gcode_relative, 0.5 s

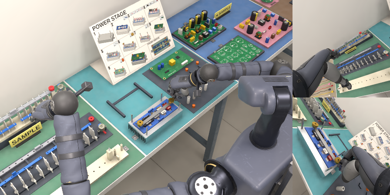R 532 -132 79, 9 5 -99, 85 52 10, 0, tips 21 44 80, 18 42 122, 6 44 75, -10 40 67, -22 38 59. L 539 419 354, 0 0 -100, -99 -17 0, 96, tips 15 12 123, 21 -106 124, 4 -106 125, -13 -107 122, -28 -104 102. Base. Camera -209 688 1333, 49 -44 -75, -65 -76 1

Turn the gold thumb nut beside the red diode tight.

T1 G91 G1 X10.4 Y18.5 Z-0.3
T1 M100 (index) 0.7 0.0 -0.3
T2 G91 G1 X0.1 Y0.0 Z0.3
M100 (base) 0.0 0.0 0.1
